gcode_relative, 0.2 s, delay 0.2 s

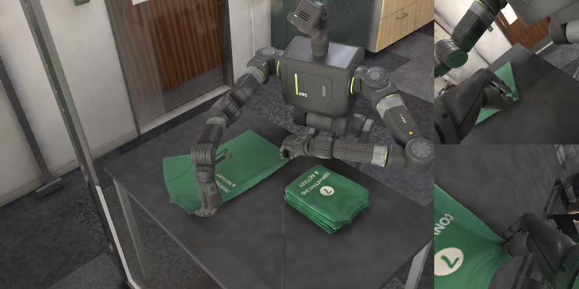R 715 -128 29, 9 -43 -90, 37 85 -37, 0, tips 15 34 125, 22 48 125, 6 50 127, -12 47 122, -28 49 110. L 313 2 28, -13 -35 -93, 29 88 -37, 0, tips 15 -37 125, 22 -51 126, 6 -52 126, -12 -47 122, -28 -49 109. Base. Camera 1547 562 1152, -64 -47 -62, -53 84 -9

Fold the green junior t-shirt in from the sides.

T1 G91 G1 X0.0 Y0.0 Z0.0 A0.0 B0.0 C0.0 S0.0
